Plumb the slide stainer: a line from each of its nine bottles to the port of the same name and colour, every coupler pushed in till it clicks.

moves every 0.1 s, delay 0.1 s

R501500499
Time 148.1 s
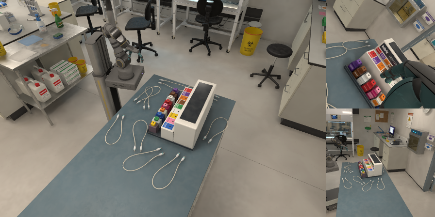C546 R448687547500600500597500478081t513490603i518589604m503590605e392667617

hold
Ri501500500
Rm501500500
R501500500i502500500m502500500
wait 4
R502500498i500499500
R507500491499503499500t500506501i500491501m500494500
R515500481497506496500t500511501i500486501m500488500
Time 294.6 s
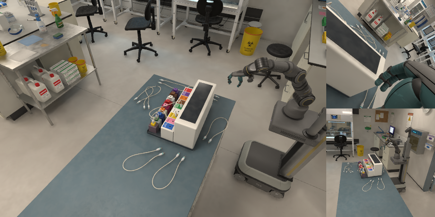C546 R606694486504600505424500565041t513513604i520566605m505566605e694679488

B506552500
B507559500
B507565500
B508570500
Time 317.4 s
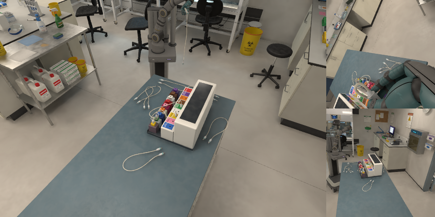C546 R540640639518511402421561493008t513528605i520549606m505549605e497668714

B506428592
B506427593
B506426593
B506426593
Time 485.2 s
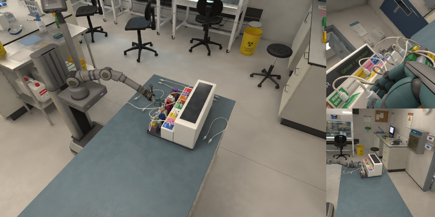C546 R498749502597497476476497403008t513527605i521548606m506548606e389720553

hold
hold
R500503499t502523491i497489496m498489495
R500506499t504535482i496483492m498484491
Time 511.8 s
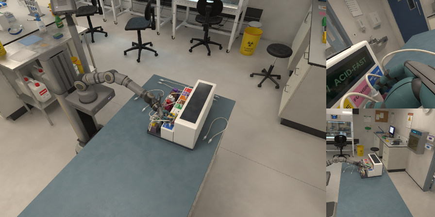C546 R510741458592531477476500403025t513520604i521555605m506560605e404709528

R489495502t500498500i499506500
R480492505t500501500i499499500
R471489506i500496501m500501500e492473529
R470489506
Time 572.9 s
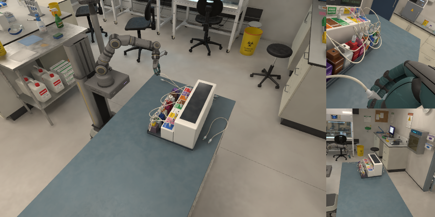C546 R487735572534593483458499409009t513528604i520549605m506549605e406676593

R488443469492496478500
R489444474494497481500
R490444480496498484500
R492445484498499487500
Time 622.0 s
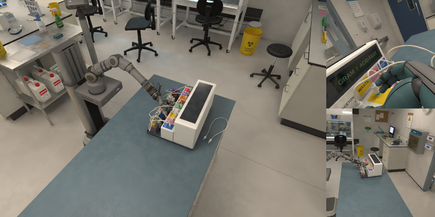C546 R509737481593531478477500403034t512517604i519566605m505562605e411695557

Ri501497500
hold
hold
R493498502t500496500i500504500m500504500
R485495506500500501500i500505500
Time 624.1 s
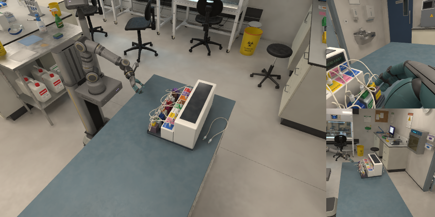C546 R460718506574563479477496403040t512513604i520566605m505566605e359665562

R548480534491495530500
R552483537494494530500
R549486536499492528500
R543487533503490526500e553521515
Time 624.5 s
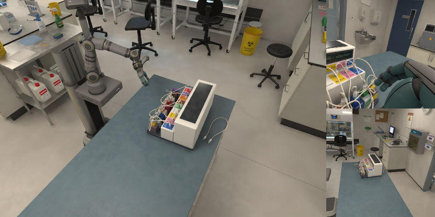C546 R471712516552581474484480403040t512513604i520566605m505566605e373667567

R536484525508488523500
R528478517511486520500
R519470505513485516500
R511464494513484512500e525516475
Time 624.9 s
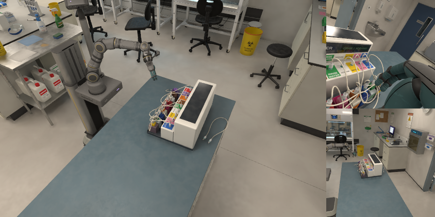C546 R483707526530594484500484401040t512513604i520566605m505566605e389674570

R504464487511487507500e518512472
R499469485509490503500e512510474
R498480489506494501500e506506484
R498490494
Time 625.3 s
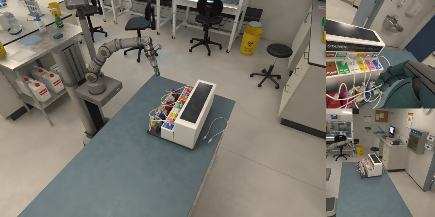C546 R485697524521598501516497401040t512513604i520566605m505566605e396678562

hold
hold
hold
hold
hold
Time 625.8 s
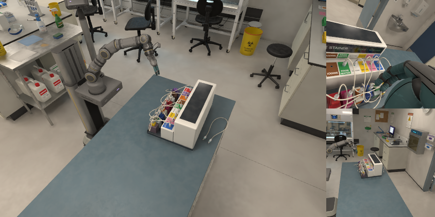C546 R485695523520598504519500402040t512513604i520566605m505566605e396679560

R500499498
hold
hold
R500500499
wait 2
B501503500
B503511500
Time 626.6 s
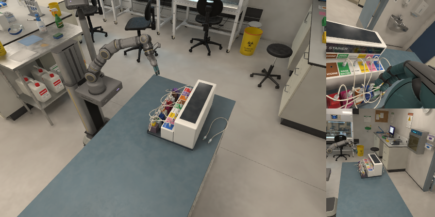C546 R485695523520598504519500402040t512513604i520566605m505566605e397679560

B507523500
B511537500
B514548500
B516557500
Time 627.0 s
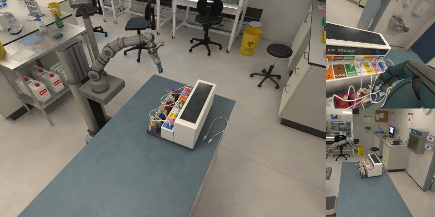C546 R492694530521598504519500402040t512513604i520566605m505566605e402679566

B518563500
B520567500
B520567500
B519565500
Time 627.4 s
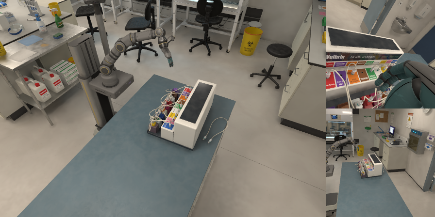C546 R509695546521598504519500402040t512513604i520566605m505566605e420679584

B517559500
B515552500
B512542501
B509530500
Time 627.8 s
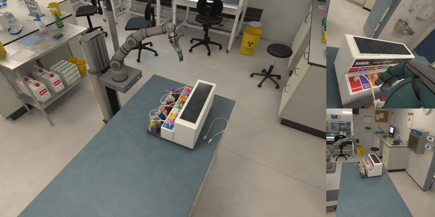C546 R528695566520598504519500402040t512513604i520566605m505566605e438679601

B505517500
hold
hold
hold
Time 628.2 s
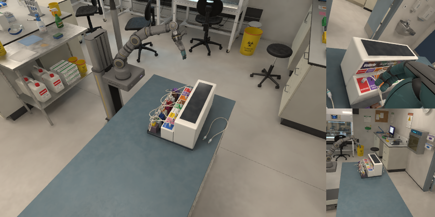C546 R533695570520598504519500402040t512513604i520566605m505566605e444679607

hold
hold
R502507498
R504517496
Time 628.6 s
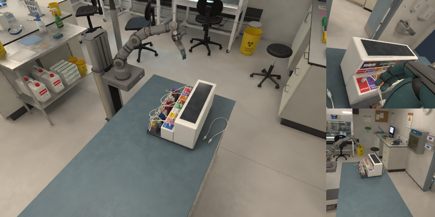C546 R533695570520598504519500402040t512513604i520566605m505566605e444679607

R510535494e497499493
R515551493
R519565492
R522573491
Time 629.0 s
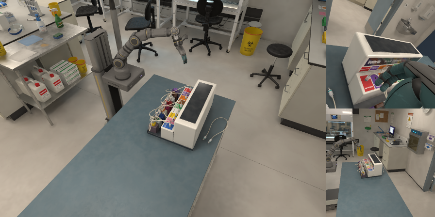C546 R535703569520598504519500402040t512513604i520566605m505566605e444679606

R522578491
R523580490
R523580490
R523579490
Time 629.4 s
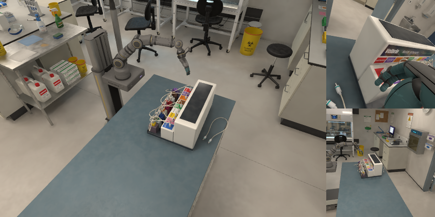C546 R542727566520598504519500402040t512513604i520566605m505566605e448683604

R522576491
R520570491e526536497
R516556493e521532497
R512540495e515525496
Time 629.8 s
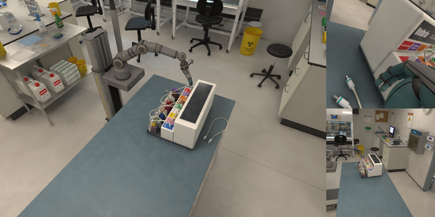C546 R550755563520598504519500402040t512513604i520566605m505566605e457693602

R506523497e508515495
hold
hold
hold
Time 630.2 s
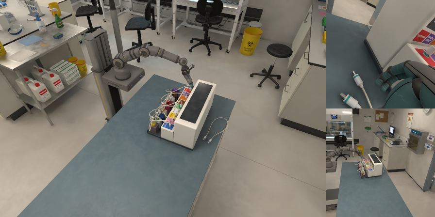C546 R553763562520598504519500402040t512513604i520566605m505566605e460700601

R500499499
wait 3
R502503500t500505500i500495500m500495500
R505508501500499500500
R510515502500497500500i500495500m500495500
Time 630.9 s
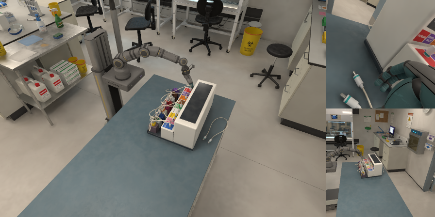C546 R553763562521598504519500402039t512514604i520565605m505565605e461700601

R513520503500496500500t500504500i500495500m500495500
R512523502i500495500m500495500
R509523501500498500500t500503500
R505521501t500503500
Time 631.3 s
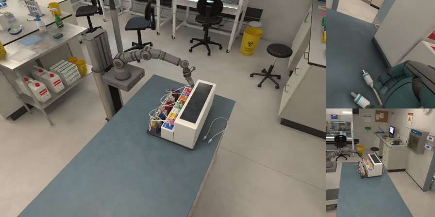C546 R557770563520598505522500402025t512519604i520557605m505557605e463706600

R501519500t501503500i499498500m500498500
R500515500t500501500i499500500m500500501
R499512499t500503500i500498500m500498500
R500507499t500501500i500501500m500501500
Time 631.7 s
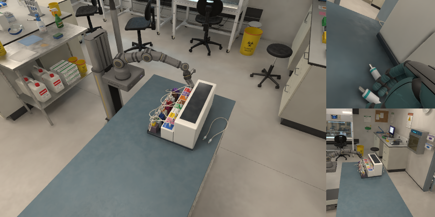C546 R558775563520598505523500403021t513522604i520556605m505556605e465710600

hold
Ri500501500
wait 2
R499502500t500504500i500495500m500496501
R499503501
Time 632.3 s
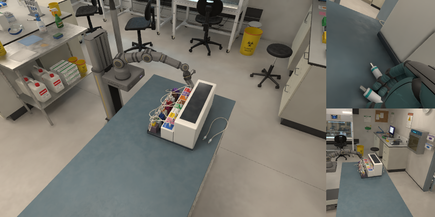C546 R558776563520598504522500403020t513523604i520556605m505555605e465711600

Rt500504500i500495500
Rt500504500i500495500m500495500
Rt500504500i500495500m500495500
Rt500499500i500499500m500499500
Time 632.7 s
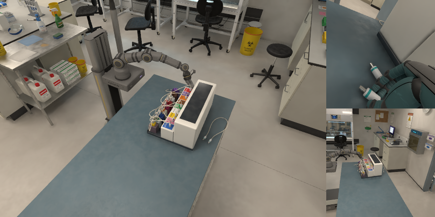C546 R558776563520598504522499403012t513527604i520551606m506551605e465711600

Rt500506498i499497499m500499499
Rt501513496i499495498m499496498
Rt502517494i499493497m499494498
Ri499492497m499494498
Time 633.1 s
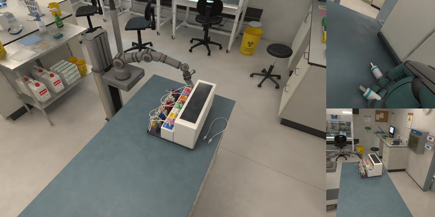C546 R558777563520598504522500403010t513528604i520550606m506550604e465711600

R498503501m500493498
R496502502501502500500i498491497
R489501506501507500500
R481500511501513500500
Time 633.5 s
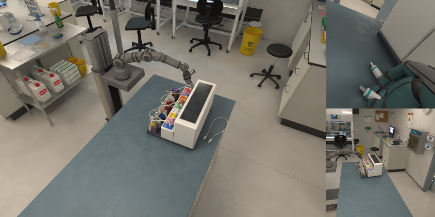C546 R558777563521598504522500403009t513529604i520550605m506550604e465711600

R472500517501521500500
R464500521500527500500
R459500524500531500500e494480525
R456500525500533501500e493482525
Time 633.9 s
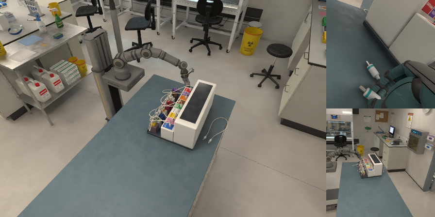C546 R551776568522598501504500400009t513529604i520550605m506550605e463705604

R455500526500534501500
R455500526500534501500
R455500527500534501500
R455500526500534501500e495491507
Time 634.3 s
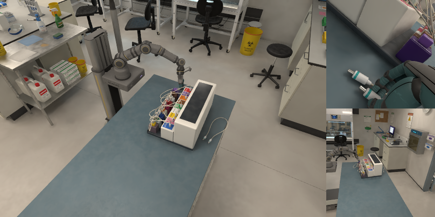C546 R535776577520598493464500407009t513529604i520549605m506550605e461699612

R459501524501532501500e495492502
R464502521501528500500e497494497
R472503517501522500500e498496497
R481504512500515500500e499499497
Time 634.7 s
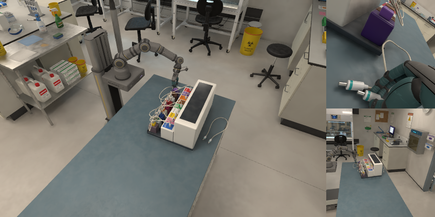C546 R523776584517598487435501424008t511530604i520548605m506551605e460696613

R489505507e501501499
R495504504501504501500
R498504502
R499504501
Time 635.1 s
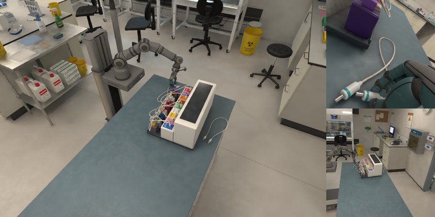C546 R519776586516598484428500430006t511530603i520548605m506550605e459695613

hold
hold
R500500499500500500500
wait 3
R500500499
hold
hold
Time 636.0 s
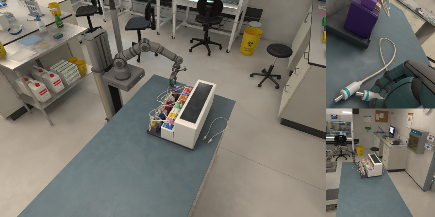C546 R519776586515598485428500431006t512530603i520548605m506550605e459695613

hold
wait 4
Rt503514495m499493497
R499502500t502508497i499497498m499497498
R499504500t501496500i500507500m500506500
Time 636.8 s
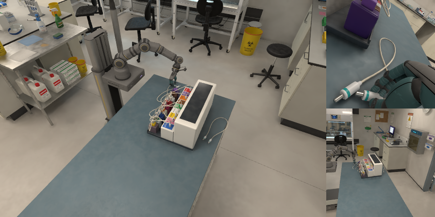C546 R519776586515598485428500431006t512530603i520548605m506550605e459695613

Rt501486501i501514500m500513500
R499504500t501485501i501514500m500514501
Rt501488501i500510500m500515502
Rt500491500i499504500m500513502
